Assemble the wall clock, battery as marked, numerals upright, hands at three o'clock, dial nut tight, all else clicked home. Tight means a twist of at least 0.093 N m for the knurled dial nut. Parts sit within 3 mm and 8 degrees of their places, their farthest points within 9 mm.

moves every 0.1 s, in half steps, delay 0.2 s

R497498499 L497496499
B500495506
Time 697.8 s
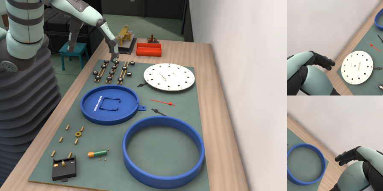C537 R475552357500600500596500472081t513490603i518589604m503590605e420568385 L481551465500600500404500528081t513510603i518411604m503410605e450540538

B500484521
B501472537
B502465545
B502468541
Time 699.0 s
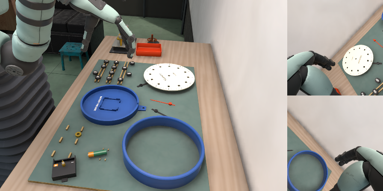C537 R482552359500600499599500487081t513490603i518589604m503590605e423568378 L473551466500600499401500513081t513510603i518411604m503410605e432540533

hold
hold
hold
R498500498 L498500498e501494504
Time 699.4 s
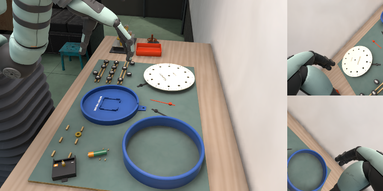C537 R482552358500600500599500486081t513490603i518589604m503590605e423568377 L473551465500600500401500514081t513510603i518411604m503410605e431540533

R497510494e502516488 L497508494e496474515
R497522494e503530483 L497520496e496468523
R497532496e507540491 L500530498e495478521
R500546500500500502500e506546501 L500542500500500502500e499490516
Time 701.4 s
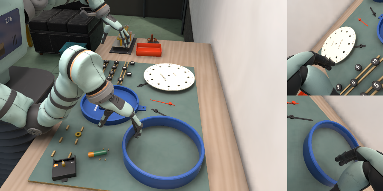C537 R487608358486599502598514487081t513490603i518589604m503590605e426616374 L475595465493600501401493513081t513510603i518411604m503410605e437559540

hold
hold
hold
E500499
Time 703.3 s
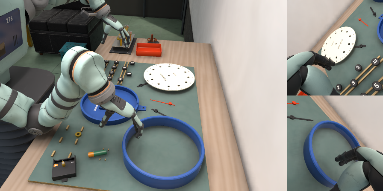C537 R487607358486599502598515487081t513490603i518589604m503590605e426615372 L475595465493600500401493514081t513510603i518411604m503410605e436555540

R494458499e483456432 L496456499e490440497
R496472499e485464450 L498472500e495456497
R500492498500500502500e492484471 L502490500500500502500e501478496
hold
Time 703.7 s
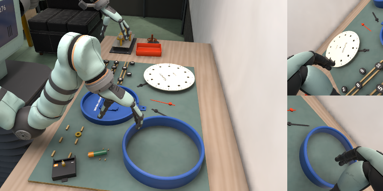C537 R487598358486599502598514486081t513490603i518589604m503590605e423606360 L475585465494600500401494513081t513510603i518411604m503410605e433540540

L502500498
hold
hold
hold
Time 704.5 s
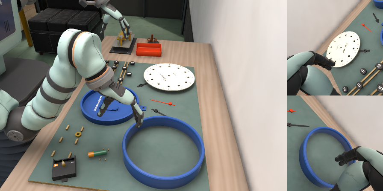C537 R488598357486599501598514487081t513490603i518589604m503590605e423606357 L475585465493600501401493513081t513510603i518411604m503410605e433540540

R507468477497500480500e496490424
R505464477495496476500e492486408
R503464479494494475500e485478393
R500466482493490475500e478466384
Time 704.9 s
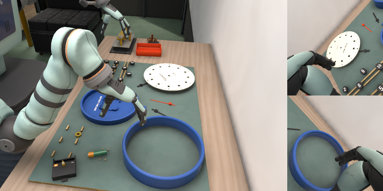C537 R490593353499600499599501486081t513490603i518589604m503590605e422604342 L475585465493600501401493513081t513510603i518411604m503410605e433540540

R494474487493486477500e469454379
R485484492493482481500e461442378
R473496494492478487500e453428379
R463510495493476493500e444416389
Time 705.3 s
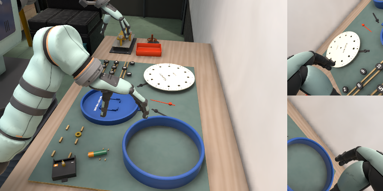C537 R491587350517598493598483495081t513490603i518589604m503590605e416594316 L475586465493600501401493513081t513510603i518411604m503410605e433540540

R453524492496476501500e438406399
R442532490499476506500e434398414
R433538485500480512500e432394431
R427538480502484516500e434392448
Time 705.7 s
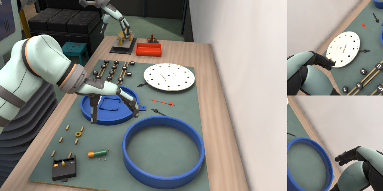C537 R482591348522597491597479513081t513490603i518589604m503590605e402574293 L475586465493600501401493513081t513510603i518411604m503410605e433540540

R424536478504488518500e436396460
R426530478507492519500e444406475
R433524479507496519500e451414484
R443516480506500515500e463426495
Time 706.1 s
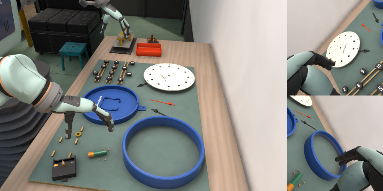C537 R466600344512599494597490524081t513490603i518589604m503590605e388552284 L475585465493600501401493513081t513510603i518411604m503410605e433540540

R455510484506502511500e469446498
R466506490505502509500e478464499
R479500495
hold
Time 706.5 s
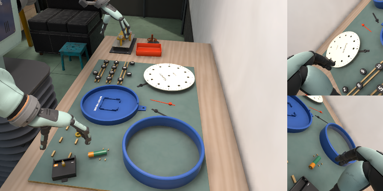C537 R455603340502600499597499524081t513490603i518589604m503590605e381539284 L475585465493600501401493513081t513510603i518411604m503410605e433540540

R498498498
hold
R498498500
hold
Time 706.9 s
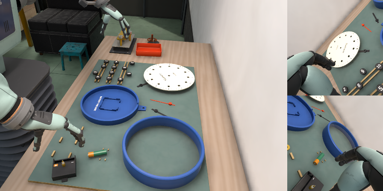C537 R453604340500600500597500523081t513490603i518589604m503590605e380538284 L475585465493600501401493513081t513510603i518411604m503410605e433540540

hold
R496496501
R496494501
hold
hold
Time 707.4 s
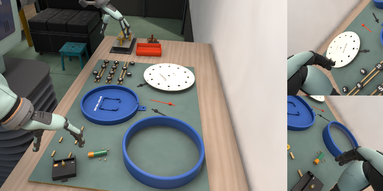C537 R453603340500600500597500523081t513490603i518589604m503590605e380537284 L475585465493600501401493513081t513510603i518411604m503410605e433540540

hold
R496512501t500505501i500495501m500495500
R496528501
R498540500t500504501m500495500
R498546500t500505501i500498501m500499500
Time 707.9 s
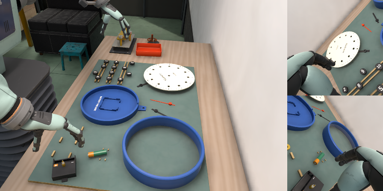C537 R453606340500600500597500523081t513492604i518586605m503587605e380540284 L475585465493600501401493513081t513510603i518411604m503410605e433540540

R498542500t500501500i500499500m500499500
R498530500
R498514500500500500500
Ri500502499
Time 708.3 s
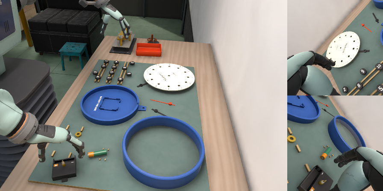C537 R453615340500600500597500523075t513496605i518583606m503585605e381548283 L475585465493600501401493513081t513510603i518411604m503410605e433540540

hold
hold
R498516502t500505500i500503498m500495500
R498532502i500503498
R498530502t500505500i500503498m500495500
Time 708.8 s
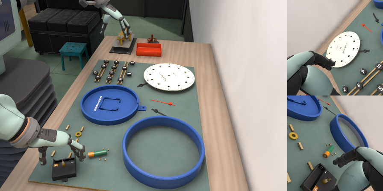C537 R453617340500600500597500523074t513495604i517580607m503584605e382550283 L475585465493600501401493513081t513510603i518411604m503410605e433540540

R498518500t500505500i500503498m500495500
R496508501t500505500m500495500
Rt500505500m500495500
Rt500505500i501508498m500495500
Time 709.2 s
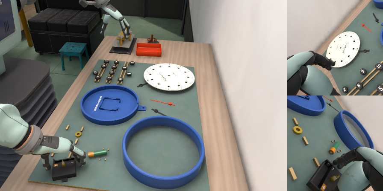C537 R453623340500600500597500523064t513502604i517580607m504578605e382554284 L475585465493600501401493513081t513510603i518411604m503410605e433540540

Rt500505500m500495500
Rt500505500m500495500
Rt500504500i499500500m500499500
Rt500512500i499493502m500497500
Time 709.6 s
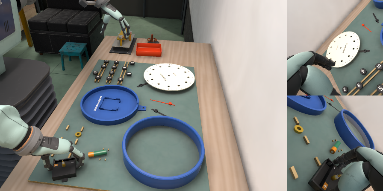C537 R452624340500600500597500523061t513506604i518586605m504573605e382554284 L475585465493600501401493513081t513510603i518411604m503410605e433540540

Rt500519498i499487503m500494499
Rt500520498i500488503m500492499
R500494500i500490501m500488498
R500478500t500517497m501486498
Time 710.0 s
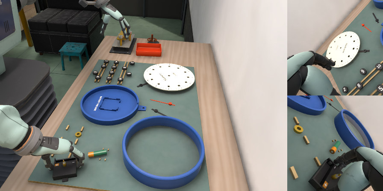C537 R452623340500600500597500523053t514511605i517578607m503575605e382554284 L475585465493600501401493513081t513510603i518411604m503410605e433540540

R498458502
R501442510500496500500t500518497
R505436524500488500500
R516454556500472500500
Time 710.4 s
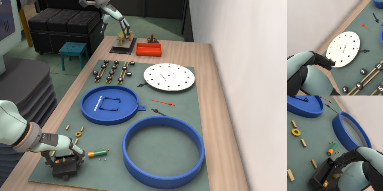C537 R453618340500600500597500524052t514511605i517576607m504575605e382548283 L475585465493600501401493513081t513510603i518411604m503410605e433540540

R528478587502456500500
R534492600502448500500
R534496604500444500500
R534496604500444500500
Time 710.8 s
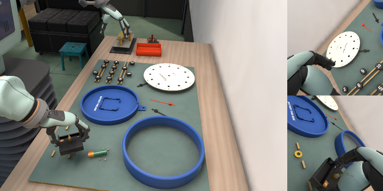C537 R457610354500600500588500547052t514511605i517576607m504575605e395556286 L475585465493600501401493513081t513510603i518411604m503410605e433540540

R532496605502446498500
R532496605502446498500
R532496605500446500500
R532496605500446500500
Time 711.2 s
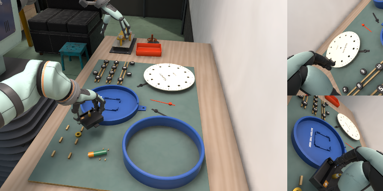C537 R465610378500600500561500580052t514511605i517576607m504575605e417565298 L475585465493600501401493513081t513510603i518411604m503410605e433540540

R532498599502448498500
R525516579502458498500
R518534556502470500500
R508538529502484498500
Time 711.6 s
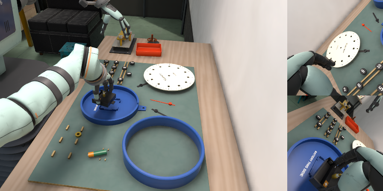C537 R473610400500600500524500597052t514511605i517576607m504575605e434569316 L476586465493600501401493513081t513510603i518411604m503410605e433540540

R501534508
R497520496
Rt499518497
R498498498
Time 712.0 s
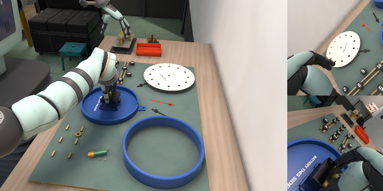C537 R475619406500600500514500599052t514511605i517576607m504575605e435574321 L475586465493600501401493513081t513510603i518411604m503410605e433540540

hold
hold
hold
R499496496
hold
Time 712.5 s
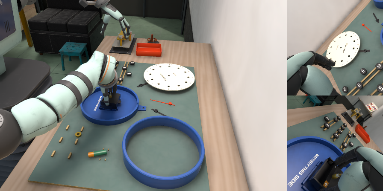C537 R475619406500600500514500599052t513511605i517576607m504575605e435575321 L475586465493600501401493513081t513510603i518411604m503410605e433540540

hold
hold
R495500497498496498500
R491502493497494496500
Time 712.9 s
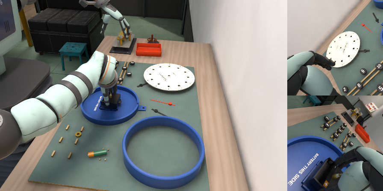C537 R475619405500600500514500599052t513511605i517576607m504575605e435574320 L475586465493600501401493513081t513510603i518411604m503410605e433540540

R493500495497496496500
R495498497500498498500
R498502498
R498508500
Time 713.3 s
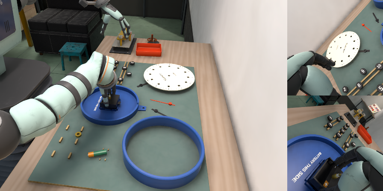C537 R474620404502600499511501599052t513511605i517576607m504575605e434575320 L475585465493600501401493513081t513510603i518411604m503410605e433540540

R498510500
R498510498
hold
hold
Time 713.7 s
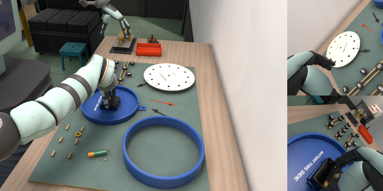C537 R474623405502600499511501599052t513511605i517576607m504575605e434576320 L475586465493600501401493513081t513510603i518411604m503410605e433540540

hold
Rt499514498i500496500m500490499
R498498500t500505500i500499500m500496500
Rt500499500i500501500m500501500
Rt500499500i500502500
Rt500499500i500502500m500502500
Rt500498500i500502500m500502500
Rt500493500i500504499m500506500
Rt500487500i500507499m500507500
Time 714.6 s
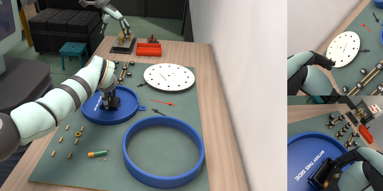C537 R474623405502600499511501599057t513508605i517579607m504577605e434576320 L475586465493600501401493513081t513510603i518411604m503410605e433540540

Ri500507498m500505500
Ri500508498m500502500
R498494498
R498484498
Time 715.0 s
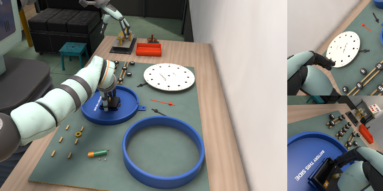C537 R474623405502600499511501599076t513496605i517586605m503583605e434576320 L475585465493600501401493513081t513510603i518411604m503410605e433540540

R498472498i500499500
R498464498i500498501
R498460500t500501500i500498500
R498462500i500498500
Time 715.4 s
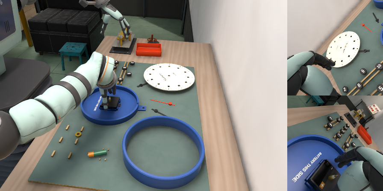C537 R474618404502600499511501599076t513495605i517585606m503583605e435573319 L475585465493600501401493513081t513510603i518411604m503410605e433540540

R498468498
R498478498
hold
hold
